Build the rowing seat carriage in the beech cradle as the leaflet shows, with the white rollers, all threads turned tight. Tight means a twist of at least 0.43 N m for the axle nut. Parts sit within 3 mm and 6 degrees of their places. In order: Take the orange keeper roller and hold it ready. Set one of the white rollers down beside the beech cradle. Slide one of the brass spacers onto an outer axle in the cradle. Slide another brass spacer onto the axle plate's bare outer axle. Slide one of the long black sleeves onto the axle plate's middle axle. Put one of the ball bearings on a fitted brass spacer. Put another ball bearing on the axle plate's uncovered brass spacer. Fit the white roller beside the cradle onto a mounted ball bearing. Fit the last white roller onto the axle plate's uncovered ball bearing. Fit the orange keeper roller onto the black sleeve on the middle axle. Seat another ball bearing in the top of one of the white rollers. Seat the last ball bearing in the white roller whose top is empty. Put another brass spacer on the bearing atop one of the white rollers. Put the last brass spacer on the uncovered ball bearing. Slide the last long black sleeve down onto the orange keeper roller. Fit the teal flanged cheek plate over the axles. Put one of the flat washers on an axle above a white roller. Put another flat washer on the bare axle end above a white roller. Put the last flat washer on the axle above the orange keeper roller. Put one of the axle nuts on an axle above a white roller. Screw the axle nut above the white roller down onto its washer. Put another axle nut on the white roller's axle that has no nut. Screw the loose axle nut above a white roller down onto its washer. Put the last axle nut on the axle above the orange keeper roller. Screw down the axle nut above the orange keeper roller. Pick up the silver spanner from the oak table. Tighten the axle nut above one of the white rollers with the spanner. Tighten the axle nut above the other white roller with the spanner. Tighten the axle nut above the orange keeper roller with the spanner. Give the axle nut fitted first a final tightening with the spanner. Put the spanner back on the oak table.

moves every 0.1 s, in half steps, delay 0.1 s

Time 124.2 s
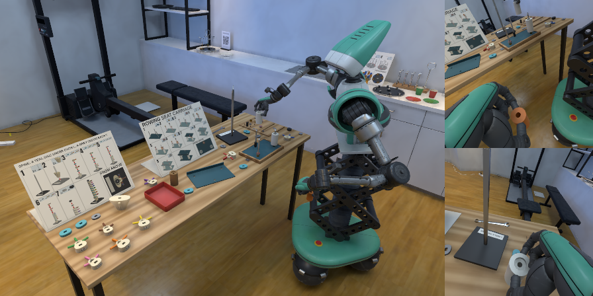C529 R561686691470594483449499586022t517521607i517570608m506545563r490543556l478542551e644622742 L602709530528594519554500416012t518472607i518436608m506455563r490457556l478458550e679675519

R519466371e406478439
R515478369e403484429
R509484370498498498500e407488417
R499492374498496498500
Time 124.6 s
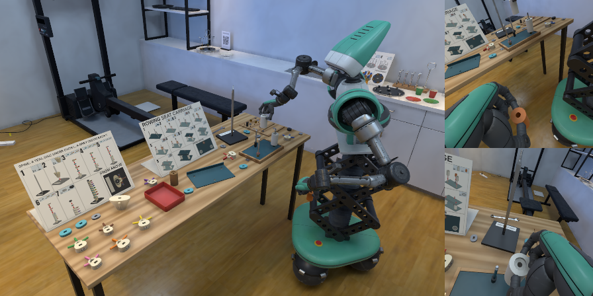C529 R564679662470594483450499586022t517521607i517570608m506545563r490543556l478542551e620617726 L602709530528594519554500416012t518472607i518436608m506455563r490457556l478458550e679675519

R494502382500494498500
R491508404500494500500
R491506430498494500500
R495504464498496500500
